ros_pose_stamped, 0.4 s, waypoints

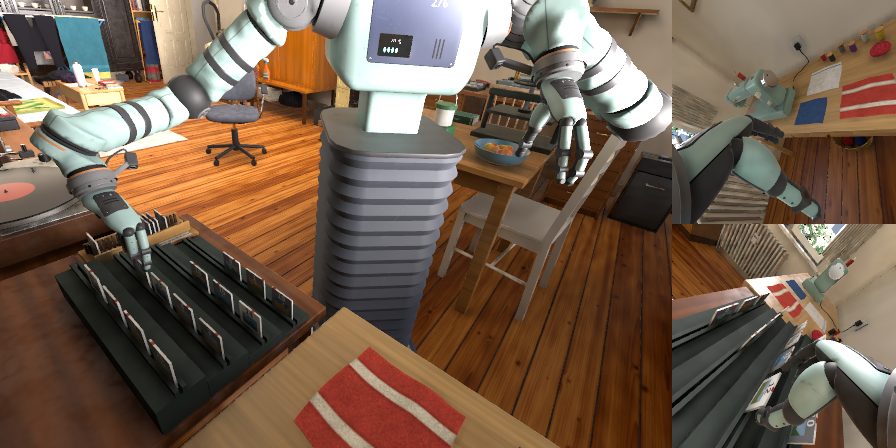R 326 -503 855, 0 0 -100, 73 68 0, 38, tips 13 4 104, 13 73 105, 5 36 62. L 389 113 1060, 0 0 -100, -100 0 0, 81, tips 13 10 103, 18 -89 104, 3 -90 105. Base. Camera 807 -256 1217, -84 15 -52, 13 99 7
right_pose: {position: {x: 0.3259, y: -0.5031, z: 0.8549}, orientation: {x: -0.399, y: -0.917, z: -0.001, w: 0.000}}
right_gripper: {position: 0.0376}
right_thumb: {thumb_x: 0.0128, thumb_y: 0.0044, thumb_z: 0.1041}
right_index: {index_x: 0.0127, index_y: 0.0732, index_z: 0.1053}
right_middle: {middle_x: 0.0052, middle_y: 0.0361, middle_z: 0.0621}
left_pose: {position: {x: 0.3889, y: 0.1131, z: 1.0599}, orientation: {x: 0.707, y: -0.707, z: -0.001, w: 0.000}}
left_gripper: {position: 0.0806}
left_thumb: {thumb_x: 0.0127, thumb_y: 0.0103, thumb_z: 0.1033}
left_index: {index_x: 0.0178, index_y: -0.0891, index_z: 0.1043}
left_middle: {middle_x: 0.0035, middle_y: -0.0896, middle_z: 0.1052}
base: {forward: 0.0000, left: 0.0000, turn_left: 0.000}

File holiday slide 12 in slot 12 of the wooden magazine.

right_pose: {position: {x: 0.3265, y: -0.5027, z: 0.8433}, orientation: {x: -0.399, y: -0.917, z: -0.001, w: 0.000}}
right_gripper: {position: 0.0285}
right_thumb: {thumb_x: 0.0123, thumb_y: 0.0127, thumb_z: 0.1041}
right_index: {index_x: 0.0127, index_y: 0.0649, index_z: 0.1053}
right_middle: {middle_x: 0.0052, middle_y: 0.0362, middle_z: 0.0616}
left_pose: {position: {x: 0.3889, y: 0.1131, z: 1.0599}, orientation: {x: 0.707, y: -0.707, z: 0.000, w: 0.001}}
base: {forward: 0.0000, left: -0.0001, turn_left: 0.000}
